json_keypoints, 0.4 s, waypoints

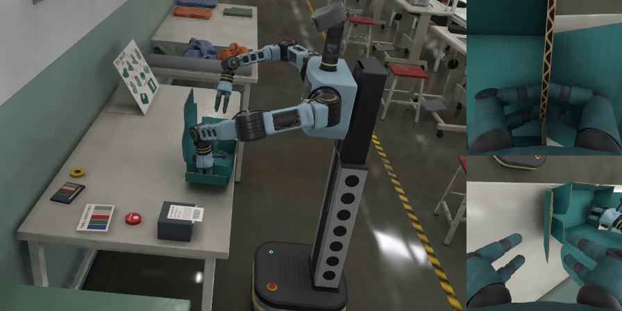R 453 -242 934, 10 53 -84, -1 85 53, 60, tips 19 -38 120, 19 38 120, -19 38 120, -19 -38 120. L 462 125 782, -19 0 -98, 2 100 0, 0, tips 18 5 105, 19 -7 105, -19 -6 107, -19 7 107. Base. Camera 362 1748 1807, 1 -88 -48, -99 -5 8
{"right": {"points": [440.4, -304.9, 1034.7, 453.4, -275.8, 912.3, 452.5, -207.6, 954.7], "thumb": [18.6, -38.2, 120.5], "index": [18.6, 38.4, 120.4], "middle": [-18.6, 37.8, 120.1], "ring": [-18.6, -38.2, 119.9]}, "left": {"points": [484.0, 124.5, 899.5, 461.8, 135.0, 781.7, 461.3, 115.1, 781.7], "thumb": [18.4, 5.2, 105.0], "index": [18.6, -7.0, 105.3], "middle": [-18.6, -5.8, 107.1], "ring": [-18.6, 6.5, 107.1]}, "base": [0.0, 0.0, 0.000]}

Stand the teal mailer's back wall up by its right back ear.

{"right": {"points": [451.6, -332.5, 949.7, 452.8, -286.5, 831.9, 454.7, -224.9, 883.1], "thumb": [18.6, -37.8, 120.4], "index": [18.6, 39.0, 120.3], "middle": [-18.6, 38.0, 120.1], "ring": [-18.6, -38.5, 119.9]}, "left": {"points": [485.5, 126.9, 887.2, 459.9, 137.6, 770.0, 459.4, 117.1, 770.1], "thumb": [18.5, -3.0, 99.6], "index": [18.6, 7.1, 94.7], "middle": [-18.6, 8.6, 94.5], "ring": [-18.6, -8.1, 94.1]}, "base": [-0.1, 0.2, 0.000]}
